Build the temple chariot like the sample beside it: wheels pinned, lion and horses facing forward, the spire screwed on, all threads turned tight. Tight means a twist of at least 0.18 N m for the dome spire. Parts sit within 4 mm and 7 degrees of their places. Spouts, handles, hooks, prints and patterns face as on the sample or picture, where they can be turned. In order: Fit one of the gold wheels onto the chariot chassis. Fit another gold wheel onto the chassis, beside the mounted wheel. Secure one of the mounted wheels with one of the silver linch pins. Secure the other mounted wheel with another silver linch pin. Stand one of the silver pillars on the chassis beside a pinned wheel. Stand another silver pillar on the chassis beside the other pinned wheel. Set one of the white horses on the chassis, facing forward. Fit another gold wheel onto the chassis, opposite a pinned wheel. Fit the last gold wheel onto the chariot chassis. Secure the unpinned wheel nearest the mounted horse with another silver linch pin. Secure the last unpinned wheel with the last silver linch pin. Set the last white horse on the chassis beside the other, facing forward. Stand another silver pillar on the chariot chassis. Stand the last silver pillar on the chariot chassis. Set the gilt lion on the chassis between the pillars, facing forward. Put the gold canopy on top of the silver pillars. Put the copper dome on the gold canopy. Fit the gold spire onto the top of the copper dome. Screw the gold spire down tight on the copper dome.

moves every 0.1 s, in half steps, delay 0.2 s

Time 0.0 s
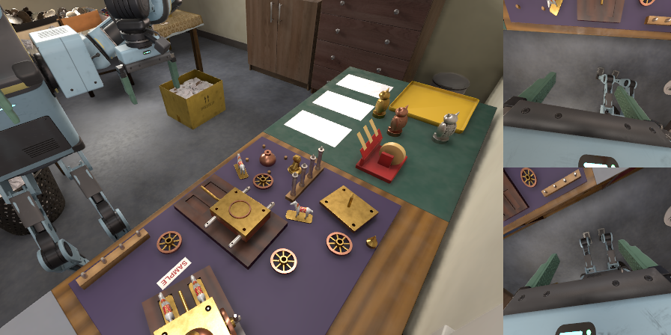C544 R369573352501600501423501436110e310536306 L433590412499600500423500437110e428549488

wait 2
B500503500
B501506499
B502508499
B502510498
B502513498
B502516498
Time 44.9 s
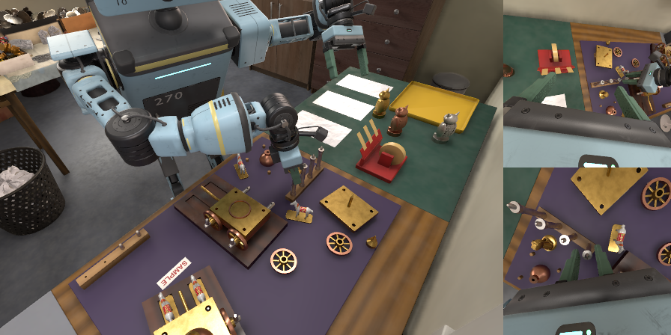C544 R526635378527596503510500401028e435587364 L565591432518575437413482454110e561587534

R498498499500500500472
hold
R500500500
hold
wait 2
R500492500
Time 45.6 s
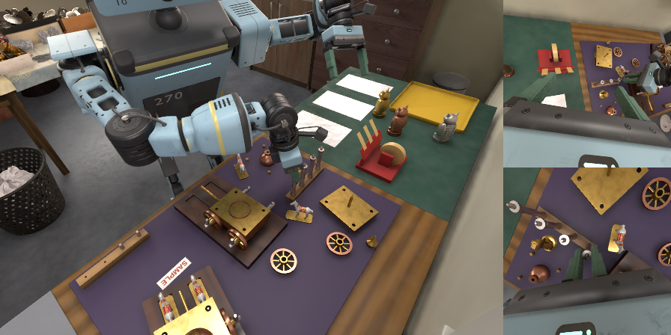C544 R526635378527596503511500401015e435587364 L565591432518575437413482454110e561587534

R500474500
R493456497500504500500
R479446488500510500500
R457446478499518502500
R435450468499522502500e446470460
R421456462500524500500e431472453
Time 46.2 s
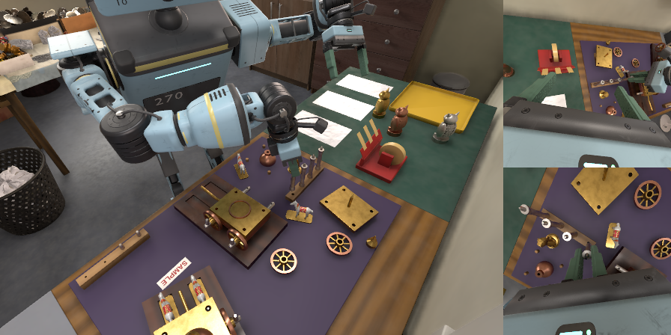C544 R524627377527596502507500400015e434584363 L565591432518575437413482454110e561587534

R413462458502524501500e426480455
R412466458501526503500e423486461
R410470457501526503500e417484465
R409474459500524500500
R410478457500524500500
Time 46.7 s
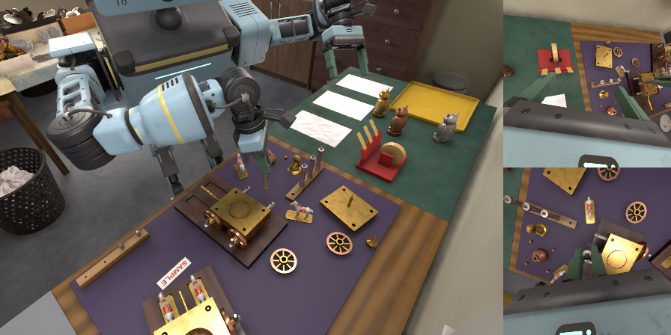C544 R503616367526596496485500401015e415578351 L565591432518575437413482454110e561587534

R413486458500524500500
R419498461500522500500
R436514471500518500500
R462526483500512500500
R486524492500508500500
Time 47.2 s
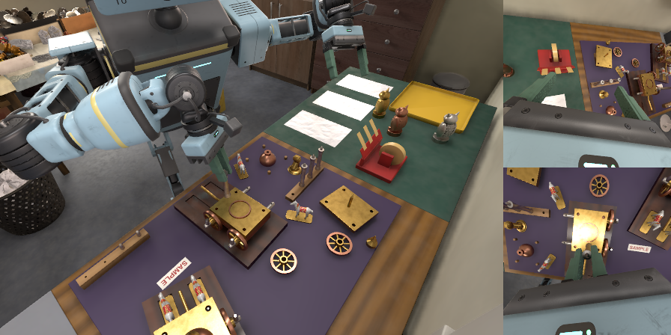C544 R479611356525596490463500407015e393576345 L565591432518575437413482454110e561587534

R497514497
hold
hold
hold
R499504502
R499510502
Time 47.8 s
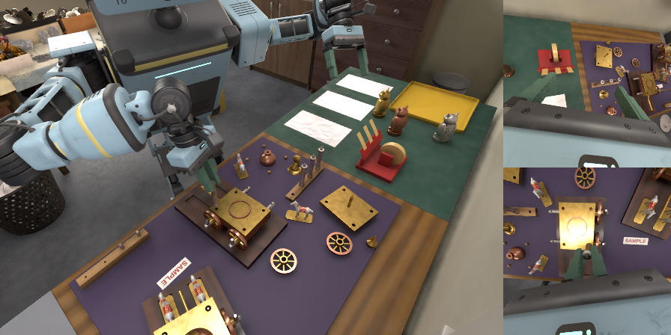C544 R474615353525596489457500410015e387579344 L565591432518575437413482454110e561587534

R499512502499500502500
R500512500
R500512500
R500514500
R500516500e498504499
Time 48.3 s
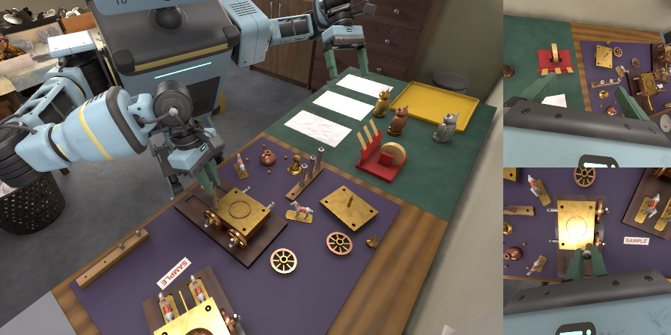C544 R474618354524596488457499410015e387580344 L565591432518575437413482454110e561587534

R500516500e498502499 L500500500
R500512500e500502500
hold
R500510500502500501500
hold
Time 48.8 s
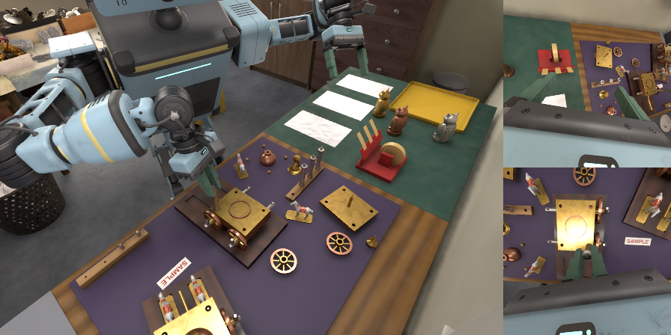C544 R474620354524596488457499410015e387581344 L565591432518575437413482454110e561587534

hold
R500504500
R500500500
R500498500
hold
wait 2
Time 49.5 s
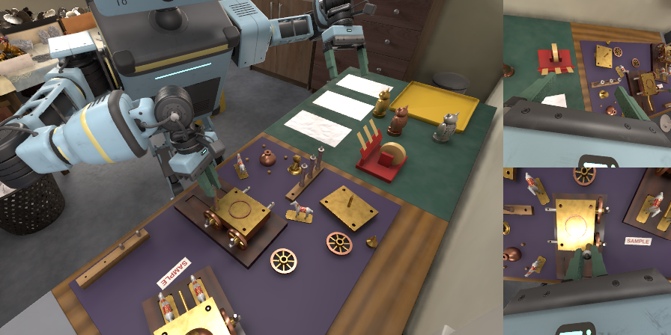C544 R474620353524596489457500410015e387581344 L565591432518575437413482454110e561587534

hold
L502502501499500502500
L502506501500498504500
L503508499499498506500
L503508499499496506500e501512498
L503510499499496508500e501518492
L502510496499496508500e502518496
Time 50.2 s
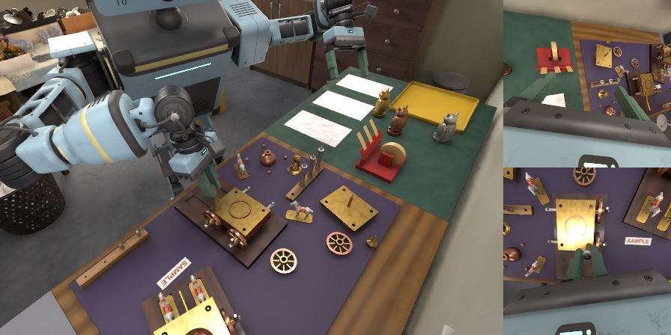C544 R474620353524596489457500410015e387581344 L565592432516576437414479453110e561587534

L502514496498496510500e500518496
L500516496499496513500e501520494
L499518493499496513500e501522492
L498518490498496514500e502522486
L495518487500498515500e505524485
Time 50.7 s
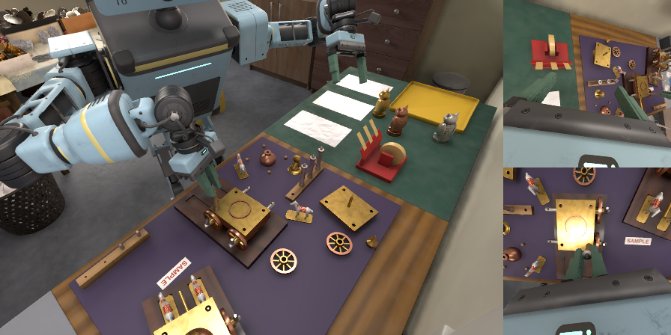C544 R474620353524596489457500410015e387581344 L566595431512576436419470450110e561592532

L492518483499498517500e505522478
L489520480499498517500e505524478
L487520476499500517500e505524474
L482520472499500517500e506524472
L479520469501502516500e509522467
